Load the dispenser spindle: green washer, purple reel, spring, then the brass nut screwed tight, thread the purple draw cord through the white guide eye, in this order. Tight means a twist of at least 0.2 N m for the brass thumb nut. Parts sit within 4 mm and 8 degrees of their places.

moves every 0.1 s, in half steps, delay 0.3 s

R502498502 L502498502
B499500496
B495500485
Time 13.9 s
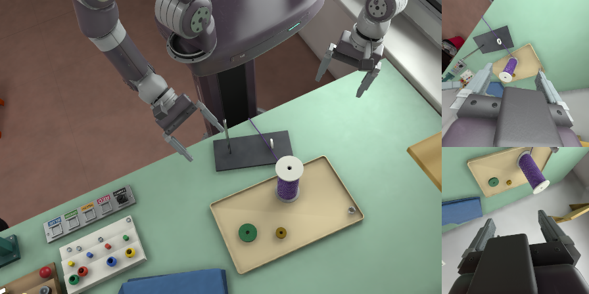C560 R467712371561561450578468555094e430608400 L550702403473596489590521461094e551593451

B490501470
B485502455
B481502444
B478502435
B476502430
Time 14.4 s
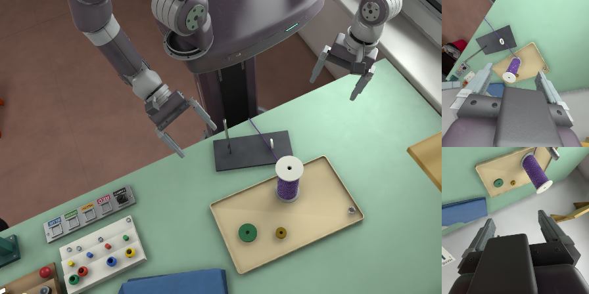C560 R457712377556562445582468548094e422608409 L543702401472596491586521454094e547593450

B476503429
B477503430
R502498502 L502500502 B478503435
B481502443
B485501455
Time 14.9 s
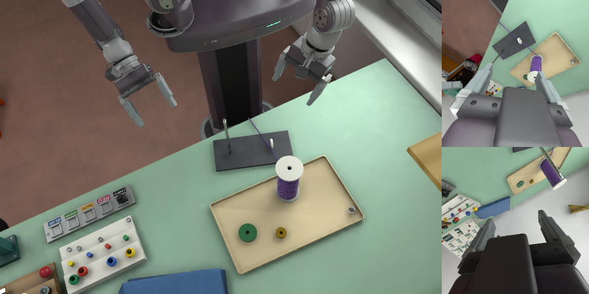C560 R429712401540561432591468526094e404608440 L518702402471596498572521433094e535593447

B490501469
B495501484
hold
hold
hold
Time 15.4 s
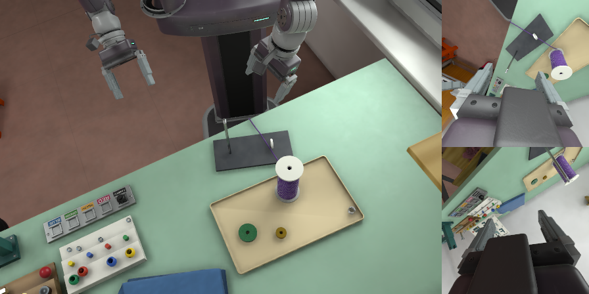C560 R416712418530561427594468512094e397608460 L504702406471596503561521423094e528593448

hold
hold
R506502500501492502500 L507502502497506497500
R515508495503482503500 L515510499494514494500
R525516487506468504500 L525518498490526489500
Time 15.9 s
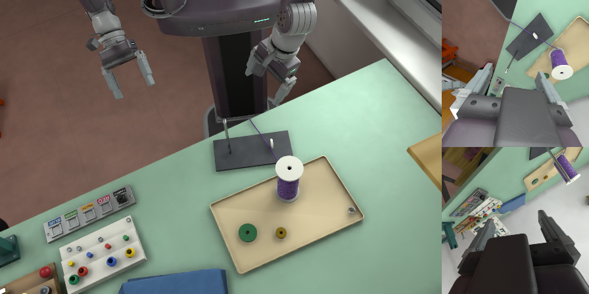C560 R416712417530562427594468512094e397608460 L505702405471596503561521423094e528593447

R533522485509456508496 L535524497487538486500
R537526483510448511500 L539528495485548482500
R537530483511444513496 L540528493483552480500
R534530482511442515500 L537526492483554480500
R530530483510442518500 L533524493483554482497
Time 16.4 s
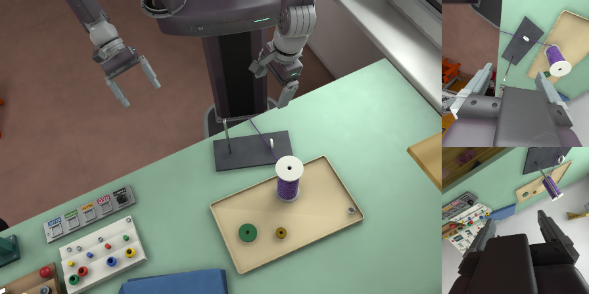C560 R422716414545567441589471535090e397609452 L511706405480598500542509410094e528594446

R526532483506442519500 L528524490483556482500
R523532482505444521496 L524522490484556484497
R518530479504446524500 L516520486483556487500
R518530477502446525500 L511520484479554488500
R515530476500446525500 L504520482478552491500
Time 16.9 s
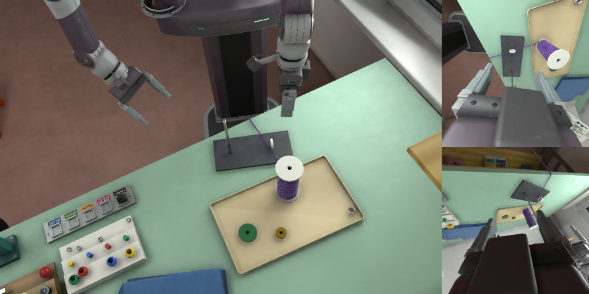C560 R430726408556581480558480579084e406612430 L520714402496599490486490402089e527597443

R512530473499446528496 L500520481478550491497
R510530467495446529500 L497518480475548489500
R511530463493446528500 L495514480475548489500
R512528460490446527500 L497512484475548487500
R511526458488450527496 L496510489476548485500
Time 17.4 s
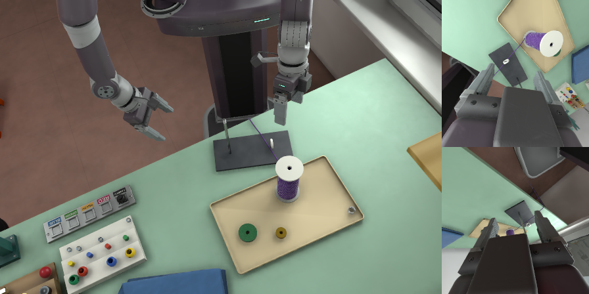C560 R434734401540592503520488597080e416615419 L520720397497597474443477421086e527600441

R510522461487456523500 L496508493480544486500
R511518463487462519500 L492506496483538487497
R511518463487464517500 L491506499485536486496
R512520456483458518500 L491504499482542485500
R516522448480450522496 L489504499479548482500
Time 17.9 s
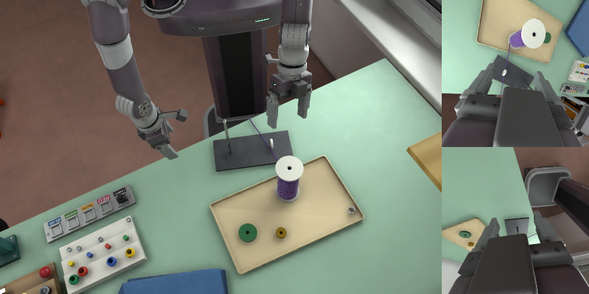C560 R437742390514599507475496597076e430619409 L519723393492590457413473459084e527607446

R522520440478448522500 L488502502477550481500
R528520438477446518500 L486500503477550481500
R532520438476446517500e521518499 L485498505479544482500e502516512
R536518437474446515496e520516495 L485498505480538484497e499510503
R542518437473446513500e519516494 L487496504485528486500e499504490
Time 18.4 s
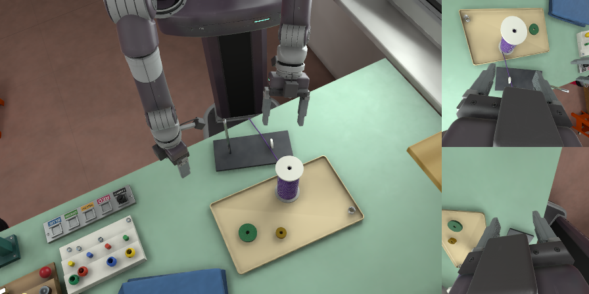C560 R442749373494599490432504573072e444627405 L516725392485582445401487509082e527612447

R548518431470442512500e521520493 L492498503491518492500e498502488
R559522425469436508500e518526492 L496498501495508497500e500502494
R570522421467430507496
R577520428468430505500
R569514443473438501500
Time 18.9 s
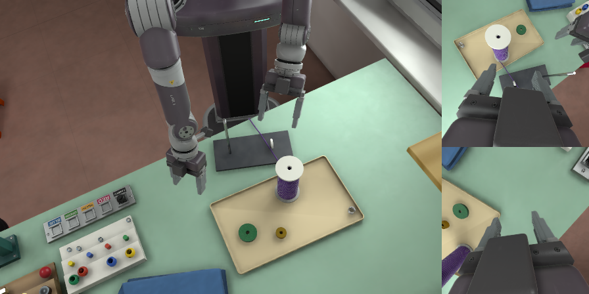C560 R451753359494594467407506535068e452634402 L513725393479577439405500532079e527613447

R562510452475442500500
R562512458476440498496
R564514457480426496500 L501500502
R558514459482408498500
R547514465485392499500e532546508
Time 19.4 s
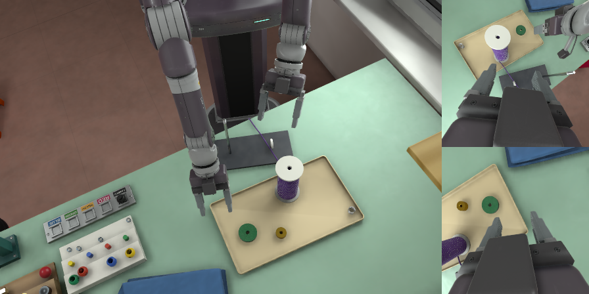C560 R470758344509585448401505490060e455649410 L513724393479577439405500532079e527613447

R532512470487380498500
R530510469487370498500e532538502
R505508477492370503500e515530512
R485500475496372501500e501522515
Re503524514
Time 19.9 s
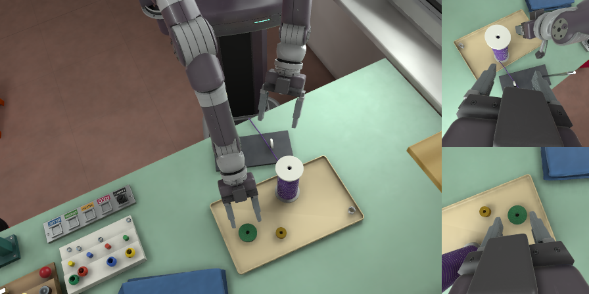C560 R490763338516576437403502478060e469657404 L513725393479577439405500532079e527613447

R486504477497372503500e503524516
Re503524516
Re503524516
Re505524515
Re505524515
Re505524515
Re505524515
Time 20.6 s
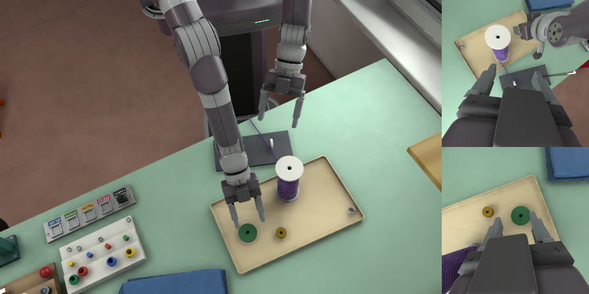C560 R490763337516576437403502478060e469657404 L513725393479577439405500532079e527613447

Re505524515
Re505524515 L499496503
Re505524515
Re505524515
Re505524515
Re505524515
Re505524515
Re505524515
Re505524515
hold
hold
Re505524515
Re505524515
Re505524515
Re505524515
Re505524515
Re505524515
Re505524515
Re505524515
Re505524515
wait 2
R487506475e501528516
R483508470e498534518
R480514460
R475520451e491552510 Le501500496
R459522461e477554525
R450520460
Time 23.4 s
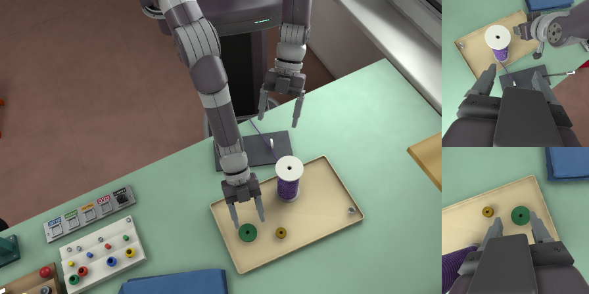C560 R490763337516576437403502478060e469657404 L513724393479577439405500532079e527613447

R447536461
R447544457
R447552457
R447558455
R447560455
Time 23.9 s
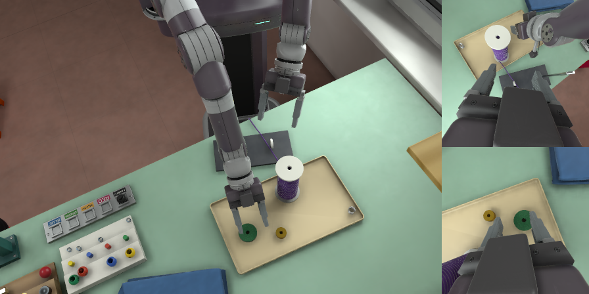C560 R492764335517575436403502477060e470660402 L513724393479576439405500532079e527613447

R447562457
hold
hold
R499498503500500500500
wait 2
R500498500
hold
R494492502499500503500
R488480502500500506500
R478466503500502513500
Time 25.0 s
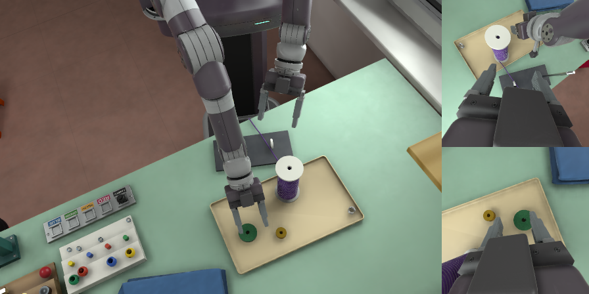C560 R492765334517575436403502477060e470660402 L513724393479577439405500532079e527613447

R467452503500502519500
R467450503501502521500
R473458503501502516500
R484474503501502510500
R492488501
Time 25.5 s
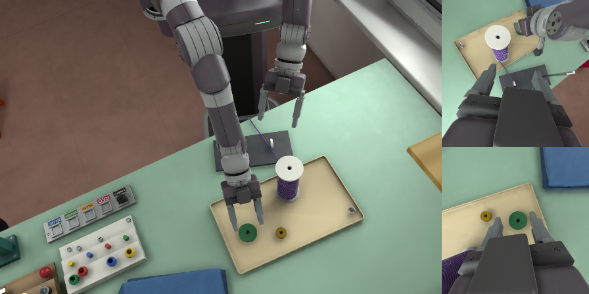C560 R487758335510576435403493478060e470653402 L513724393479577439405500532079e527613447

hold
hold
R499498503
hold
hold
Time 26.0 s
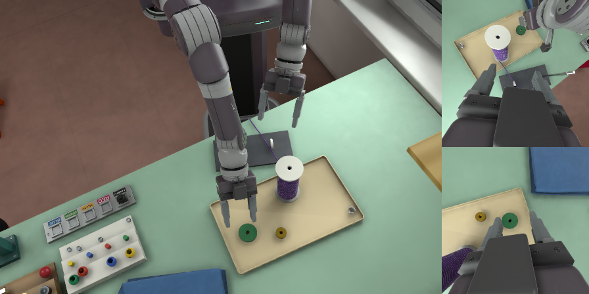C560 R484752335503577436403486479060e470647402 L513724393479577439405500532079e527613447

R499496504
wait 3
R497498503501500502500
R493504504503498503500
R485512511508498506500
R477520518516496509500
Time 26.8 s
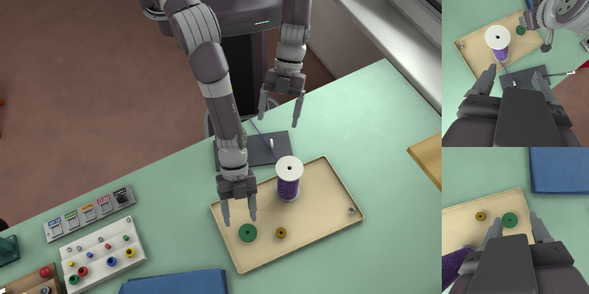C560 R484752335503577436403486479060e470646403 L513724393479577439405500532079e527613447

R475528525520492510500
R477534531526488508500
R482534534528484503500
R494530534526478495500
R506526530522474490500
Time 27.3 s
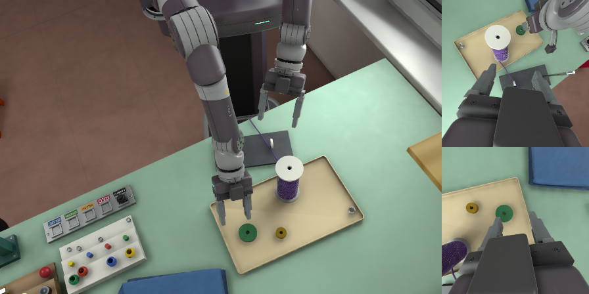C560 R479758339500585447406482472060e467648401 L513724393479577439405500532079e527613447

R517516520516472484500
R527504506507470477500e466522505
R531492492495470474500
R531482473485474474500
R525476466480478477500
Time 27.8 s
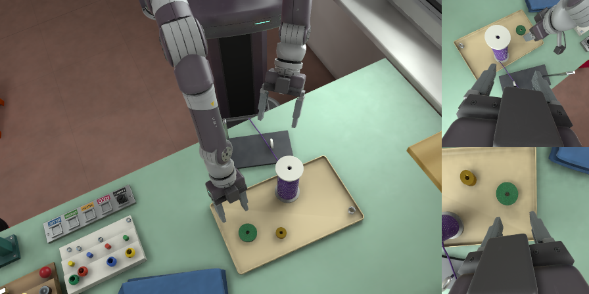C560 R479765345513593465413494451060e462651400 L513724393479577439405500532079e527613447

R517472463477482481500
R511472463476488485500
R505476471480492490500
R501484483487496494500
R499492492
